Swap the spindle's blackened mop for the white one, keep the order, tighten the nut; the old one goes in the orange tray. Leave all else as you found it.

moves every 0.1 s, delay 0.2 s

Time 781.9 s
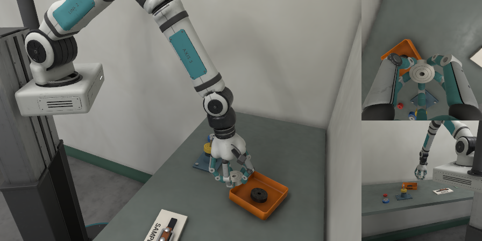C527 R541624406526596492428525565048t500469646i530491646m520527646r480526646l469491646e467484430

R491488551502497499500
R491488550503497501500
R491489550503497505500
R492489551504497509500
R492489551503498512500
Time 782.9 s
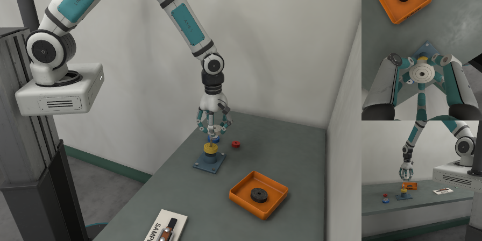C527 R532614462507600500420506559048t500469646i530491646m520527646r480526646l469491646e462473456

R499515505i470510484l532508482
R499513500501500500500
R499507498
hold
R499499499
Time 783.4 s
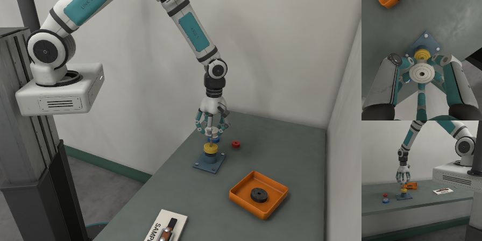C527 R531621468500600500419500559048t500469646i530491646m520527646r480526646l469491646e467479461

hold
Ri470509483m478475483r521473481
hold
hold
R499499498
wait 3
R499500499
R499502499
R499503499
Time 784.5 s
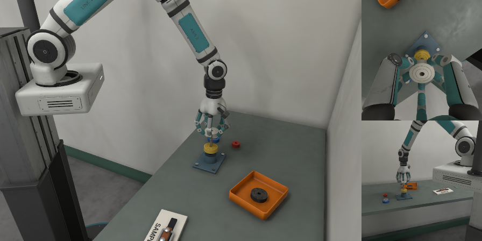C527 R531622468500600500419500559048t500469646i530491646m520527646r480526646l469491646e467479461

R499504499
R499504499
R499504499
R499502499
hold
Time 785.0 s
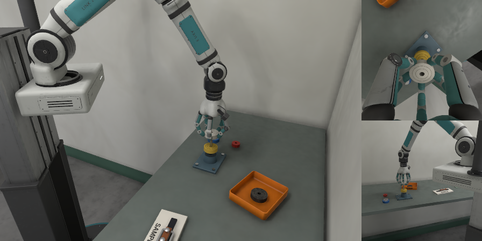C527 R531623468500600500419500559048t500469646i530491646m520527646r480526646l469491646e468480461

R499499499
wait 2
R499507499
R499516499
R499521499
R499521499
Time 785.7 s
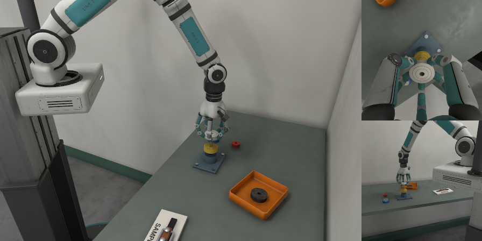C527 R531626468500600500419500559048t500469646i530491646m520527646r480526646l469491646e469482461

R499517499500500500500
R499511499t500517492i477507489m483480488r517479487l525506488
R499505499t500506498i492503497m494493497r506492497l509502497
R499501499t500499500i500500501m500500501r500500501l500500501
Ri501500500m500501500r500501500l499500500
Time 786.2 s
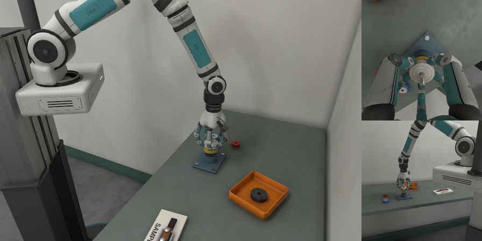C527 R531635468500600500419500559048t500469646i530491646m520527646r480526646l469491646e474488462

hold
Rt500500499i500500499m500500499r500500499l500500499
Rt500498499i502499499m501502499r499502499l498499499
Rt500493500i507498500m504505500r496505500l494497500
Rt500492501i508497500m504506500r496506500l493497500
Rt500495500i505498500m503503500r498504500l495498500
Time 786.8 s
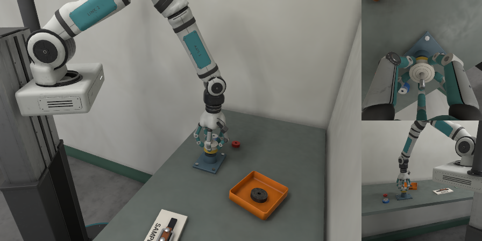C527 R531636468500600500419500559055t500465646i533490646m521530646r479529646l466490646e474489462

Rt500499500m500501500l498500500
Rm499499500
Rl501500500
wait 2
R499489499
R499478499
R499470499
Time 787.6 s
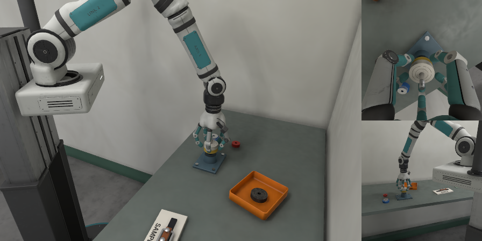C527 R531636468500600500419500559065t500460646i539487646m524533646r476533647l462487646e474489462

R499468500t500497500i502499500m501502500r499501500l498499500
R500470503
R501476509
R504488523l499500500
R507499536
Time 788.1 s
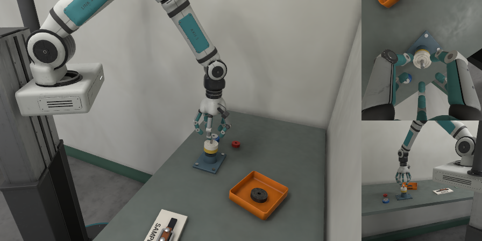C527 R531621469500600500419500559068t500458646i540487646m524534646r475534647l460487646e467479461

R508510546
R509516549
R508521549
R508523547
R507529542
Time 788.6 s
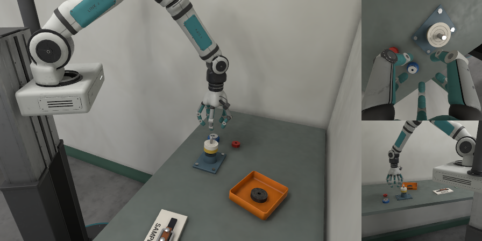C527 R535623488500600500419500558069t500457646i541487646m525535646r475534647l460487646e469484472

R505533534
R503530520
R501523509
R500512501
R499503499
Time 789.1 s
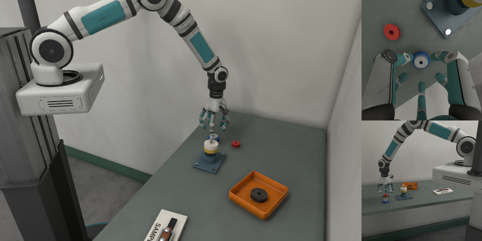C527 R539639509500600499419500559069t500457646i541487646m525535646r475534647l460487646e475500484

hold
hold
R499506499
R499514499
R499521499
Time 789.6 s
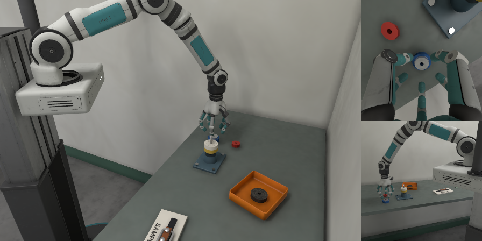C527 R539643510500600500419500559069t500457646i541487646m525535646r475534647l460487646e476503484

R500523499t500501500i499500500m500499500r501499500l501500500
R499520499t500504500i496502500m498496500r503496500l505502500
R499513499t500508500i493503500m496493500r505493500l508503500
R499506499t500510500i490503500m494491500r506491500l510503500
Rt500510500i490503500m494492500r503496500l506502500
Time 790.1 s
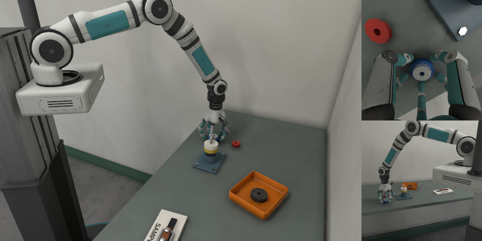C527 R539654510500600500419500559064t500459646i539487646m524533646r477532647l462488646e479511485

Rt500504500i496501500m497496500r503496500l505501500
R499499499t500503499i496501499m496495498r504495498l506502498
R499498499t500512495i484505493m489485492r512484492l519506492
R499489499t500521490i473509485m482475484r518475484l529510484
R499477498t500523488i469510482m480473481r519473481l532511481
R498462495i470511483m481474482r519474482l531510482
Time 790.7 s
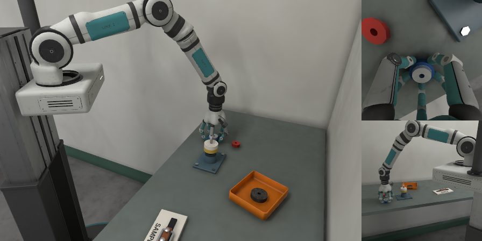C527 R539655510500600500419500559050t500467647i532489647m520527647r481526647l468490647e479513486

R498451491m481474483
R497448483r518474483l531509483
R494452474
R492459464
R491466456
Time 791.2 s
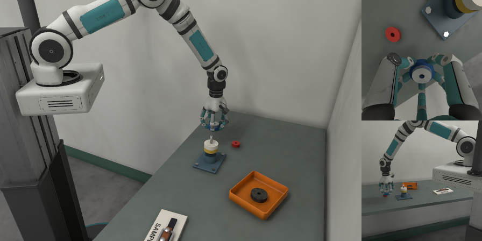C527 R539637507501600500419500558048t500468646i531490646m519526646r482526646l469491646e474496481

R490473451
R490478450
R490485450
R490491454
R492502467
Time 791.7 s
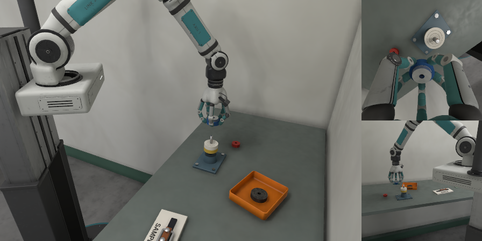C527 R534617483500600500419500559048t500468646i531490646m519526646r482526646l469490646e466479468

R495511481
R498515492
R499513498
R499508500
hold
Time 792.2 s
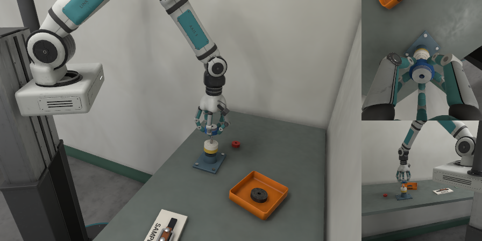C527 R531620468500600500419500559048t500468646i531490646m519526646r482526646l469490646e466478461

hold
hold
R499500499i471512484m482473483l531508483
R500502499
R500503499
R499504499
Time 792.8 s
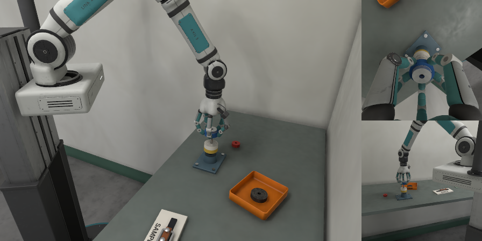C527 R531622468500600500419500559048t500468646i531490646m519526646r482526646l469490646e467479461

R498504499
R498504499
R499504499
R500504499
R499504499
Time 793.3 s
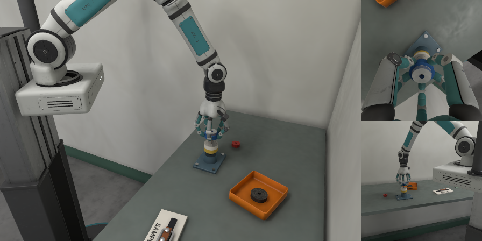C527 R531625468500600500419500559048t500468646i531490646m519526646r482525646l469490646e469481461

R499504499
R499504499
R499504499
R499503499
hold
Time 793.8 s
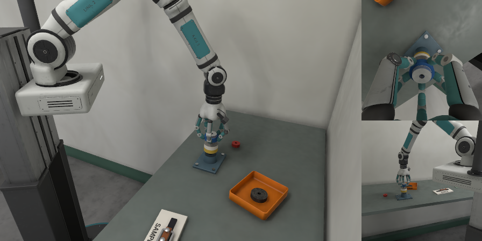C527 R531627468500600500419500559048t500468646i531490646m519526646r482525646l469490646e470483461

hold
hold
R499503499
R499508499
R499509499
R499506499t500517492i478509488m487479488r514479488l524506488
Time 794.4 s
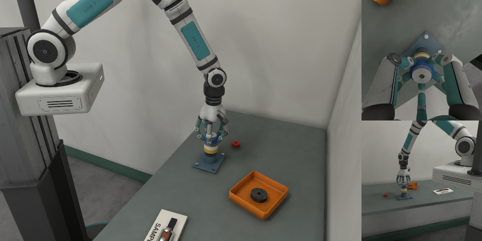C527 R531629468500600500419500559048t500468646i531490646m519526646r482525646l469490646e471484461

R499503499t500506498i492503497m495492497r505493497l509502497
Rt500499500i500500501m500500501r500500501l500500501
Ri501500500m500501500r500501500l499500500
hold
Rt500500499i500500499m500500499r500500499l500500499
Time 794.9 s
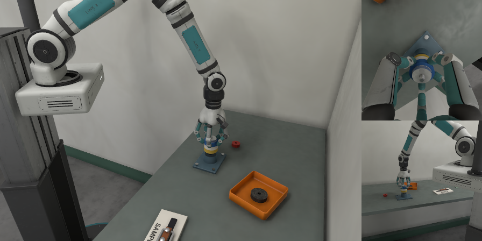C527 R531632468500600500419500559049t500467646i531489646m520527646r481526646l469490646e472486462

Rt500498500i502500500m501502500r498502500l498499500
Rt500494500i505499500m503504500r496505500l494498500
Rt500493500i507498500m504505500r495506500l493497500
Rt500496500i504499500m503503500r497504500l496498500
hold
hold
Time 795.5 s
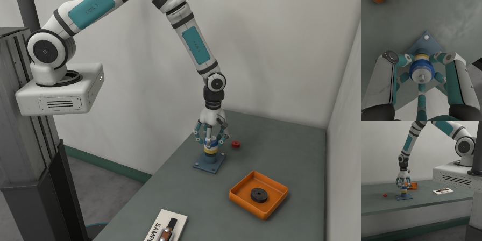C527 R531632468500600500419500559063t500460646i538488646m523532646r477532646l462488646e472486461

R499490500500499500500
R499480500500496500500m499499500r501499500l501501500
R499473499500494500500t500503500i497501500m497497500r503496500l504502500
R500471500500494500500
R506476504500494500500t500503500i497501500m497497500r503496500l504501500
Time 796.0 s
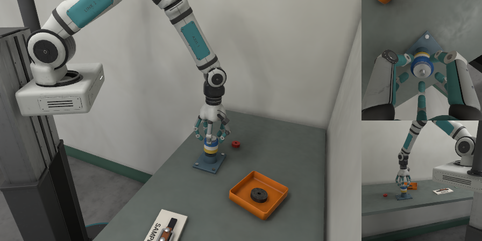C527 R531628468500600500417500556065t500460646i539488646m524533646r476533646l461487646e470483461

R512485510500494500500t500503501i497501501m498497500l503501500
R522496519500493500500t500499501i500500501m500499500r501499500l501500500
R531506527500491500500t500506498i491503497m495492497r506492497l509503497
R535514530500489500500t500501500i499500500m500499500r500499500l501500500
R535517530501489500500t500504499i495502499m497496499r503496499l504501499
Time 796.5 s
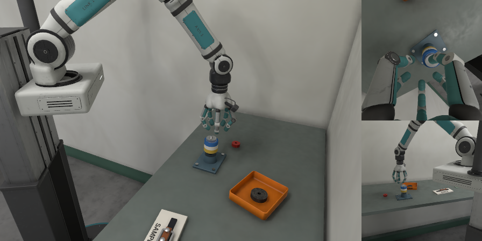C527 R538619474500600500410500544055t500463647i535489647m521528646r480528646l466489646e468481463

R534519530501489500500t500509497i488504496m493491496r506491496l511503496
R532522528500489499500t500499501i500500501m500501501r499501501l499500501
R528528525500489499500t500497502i504499502m503504502r497505502l495499502
R523531520501490499500i508497503
R514528511501492499500
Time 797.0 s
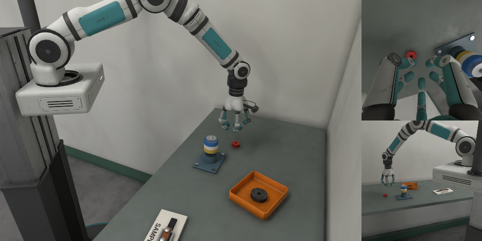C527 R557630491500600499403500525040t500469645i526492645m516522644r484522644l474491644e479501472

R505521504500495499500
R501510500r499501500
hold
R499499498501500500500
hold
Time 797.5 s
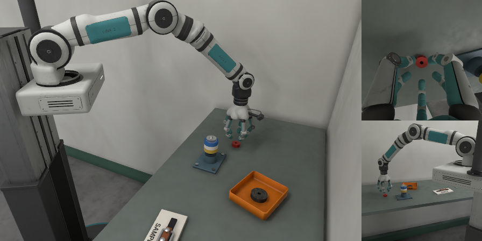C527 R563642496500600500401500514052t500465647i533489647m520527647r480528647l467490647e484517475

hold
R499506499
R499514499
R499520499
R499522499500500499500t500503500i498501500m499499500r501498500l502500500
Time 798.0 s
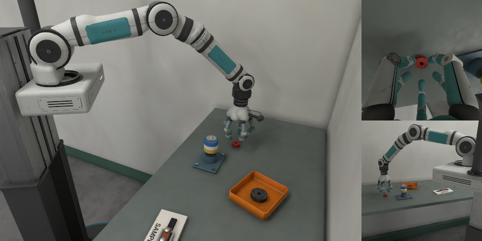C527 R563643496500600500401500514052t500465647i533489647m520527647r480528647l467490647e484518475

R498520499t500506500i495502500m497496500r503496500l505501500
R499514499t500510500i491503500m495493500r505493500l508502500
R499507499t500511500i489503500m493491500r506491500l510503500
Rt500509500i488504500m493490500r507490500l511504500
Rt500506500i494502500m497495500r503495500l505502500
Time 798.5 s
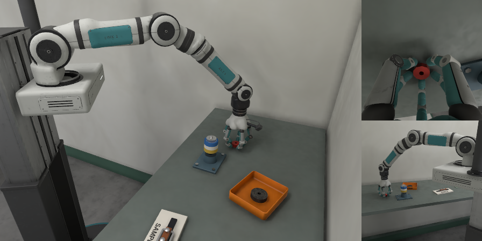C527 R563654496500600500401500514040t500473647i527491647m517523647r483524647l472491647e485527476

Rt500502499i497501499m499498499r501499499l501501499
R499497499t500512494i486505492m491488492r509488492l514505492
R500488499t500520488i475508483m484478483r516478483l526508484
R499476499t500524485i470510478m480474478r519473478l531509479
R496462496t500526484i468510476m479471475r521471476l533510477
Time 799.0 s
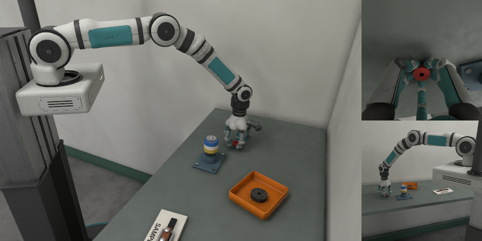C527 R563654496500600500401500514029t500478647i521493647m514518647r486519647l478493646e485527476

R493452493t500526483i467511475m478471474r522470474l534510475
R487449488t500526483m479470474l534511475
R480452482m478470474
R472459475
R466466470
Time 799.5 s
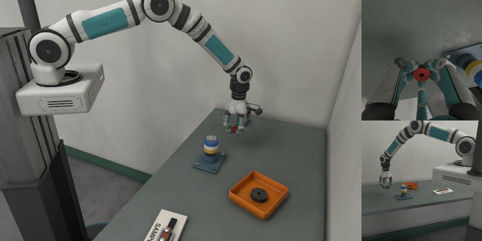C527 R560634493501600500401501514028t500479646i520494646m513518646r486519646l479493646e482508474

R463473467
R461478466
R462484466
R465491468
R475502477
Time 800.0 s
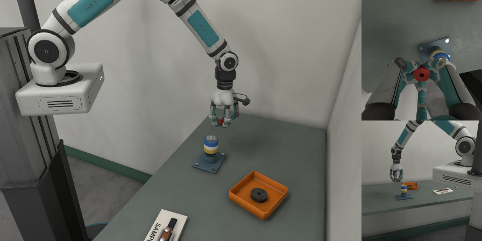C527 R540616476501600500401501514028t500480646i520494646m513518646r486519646l479494646e469483465

R486512487
R494515494
R498513498
R499507499
R499502500
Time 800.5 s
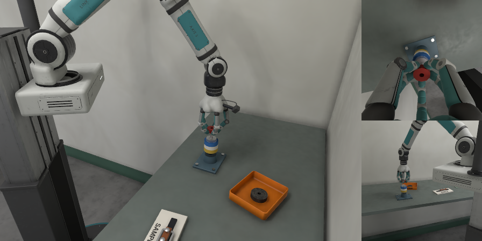C527 R531620468500600500401500514028t500480646i520494646m513518646r486519646l479494646e466478461

hold
hold
R499501499500501500500
R499503499500504500500
R500504499500507500500
R500504499500509500500
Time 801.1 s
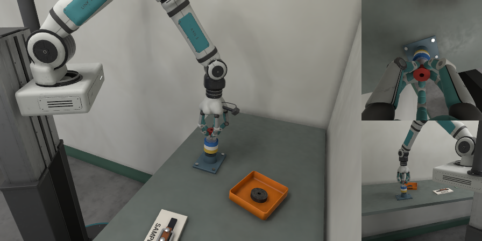C527 R531622468500600500401500515028t500480646i520494646m513518646r486519646l479494646e467479461

R499504499500512500500
R498503499500516500500
R498502499500523500500
R499500499500532500500
R499500499500541500500
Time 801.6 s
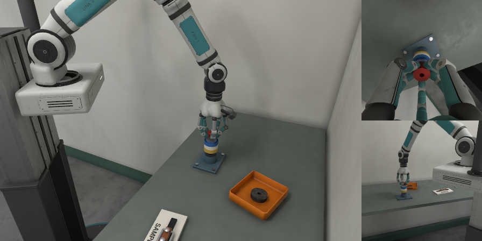C527 R531624468500600500406500535028t500480646i520494646m513518646r487519646l479494646e469481461

R499500499500548500500m477471473r521469474l534510475
R499500499500551500500
R499500499500552500500
R499500499500553499500
R499500499500552499500
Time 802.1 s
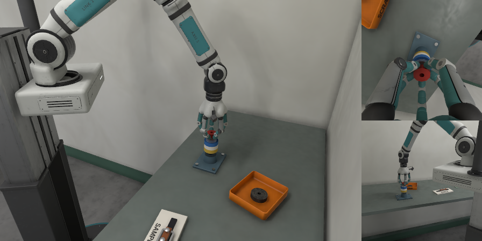C527 R531624468500600500457500590028t500480646i520494646m513518646r487519646l479494646e469481461

R499500499500552500500
R499500499500552500500
R499500499500552500500
R500500499500552500500
R500500499501552500500
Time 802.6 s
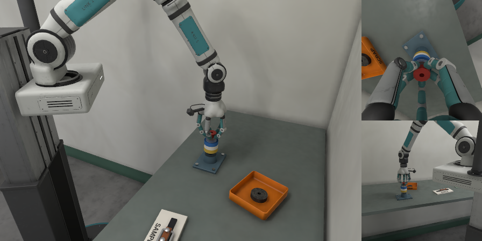C527 R530624468500600500551500586028t500480646i520494646m513518646r487519646l479494646e468481461

R500500499501552500500
R500500499500552500500
R500500499500552500500
R500500499500552500500
R500500499500552500500
